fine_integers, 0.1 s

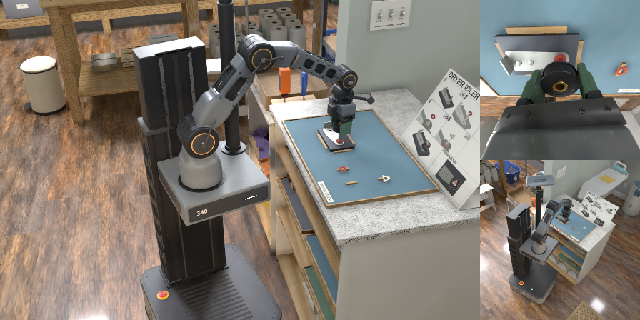R 96 513 87, 1 0 -100, 100 -7 1, 55. Base. Camera 1506 -466 1076, -77 32 -55, 41 91 -4
9557,51257,8738,22927,21418,54,5535,0,0,0

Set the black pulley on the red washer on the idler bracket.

9543,51174,8522,22925,21420,54,4542,5,0,0
